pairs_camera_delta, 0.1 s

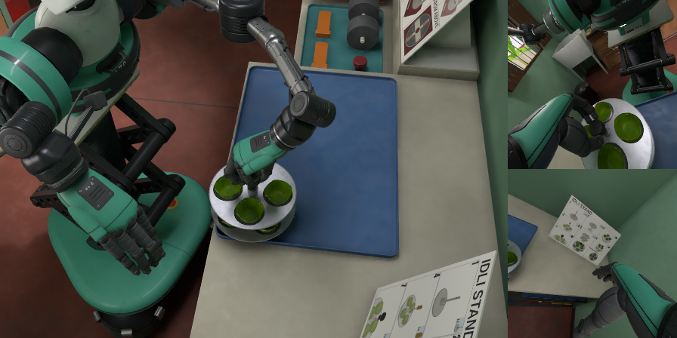R -192 101 877, 1 61 80, 85 42 -33, 96, tips 15 -12 123, 21 106 124, 4 106 125, -13 107 122, -28 104 102. L -4 14 1163, 0 61 79, 99 -9 8, 30, tips 16 -23 125, 23 -68 125, 5 -67 124, -10 -42 56, -22 -41 51. Base. Camera 1073, -1 -61 -79

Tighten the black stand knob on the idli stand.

R: position x=+0 y=-1 z=+0 | L: position x=+1 y=-1 z=+1 rotation rx=+0.0 ry=-10.6 rz=-14.6 grip=+7 thumb thumb_x=-1 thumb_y=+4 thumb_z=+0 index index_x=+0 index_y=-5 index_z=+0 middle middle_x=+0 middle_y=-5 middle_z=+0 ring ring_x=+0 ring_y=+0 ring_z=+1 little little_x=+1 little_y=+1 little_z=+1 | base forward=+0 left=+0 turn_left=+0.0
